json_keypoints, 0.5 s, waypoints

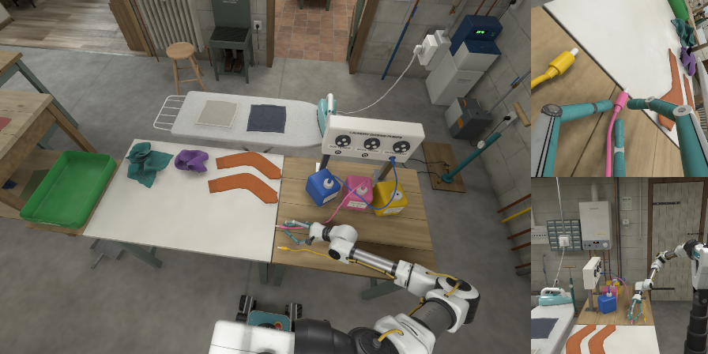R 484 -30 18, 25 77 -59, 91 1 41, 26, tips 0 -19 199, 17 10 200, -17 9 200. Base. Camera 47 1 1146, 52 8 -85, 15 -99 0
{"arm": {"points": [454.6, -122.9, 87.9, 463.5, -30.6, 8.3, 505.4, -30.0, 27.0], "thumb": [0.0, -18.9, 199.4], "index": [17.1, 9.8, 199.6], "middle": [-17.1, 9.5, 199.5]}, "base": [0.0, 0.0, 0.000]}

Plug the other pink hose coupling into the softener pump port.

{"arm": {"points": [453.9, -118.9, 78.8, 461.9, -26.7, -1.4, 506.1, -26.0, 18.4], "thumb": [0.0, -22.9, 201.0], "index": [17.6, 10.1, 199.7], "middle": [-17.8, 8.7, 199.9]}, "base": [-0.1, 0.0, 0.000]}
